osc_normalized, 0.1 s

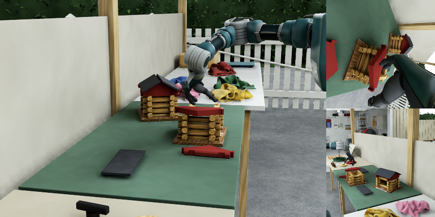R 467 -193 195, -50 -46 -73, 81 -55 -21, 87, tips 15 -4 124, 24 98 125, 6 97 125, -10 40 66, -21 39 60. Base. Camera 299 1320 524, 20 -95 -23, -98 -21 -1

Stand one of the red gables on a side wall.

[-0.011, 0.032, -0.018, -0.045, 0.156, 0.160, -0.81, 0.000, 0.000, 0.000, 0.000, 0.000, 0.000, 0.000, 0.000, 0.000, 0.000, 0.000, 0.000, 0.000, 0.000, 0.000, 0.000, 0.000, 0.000]
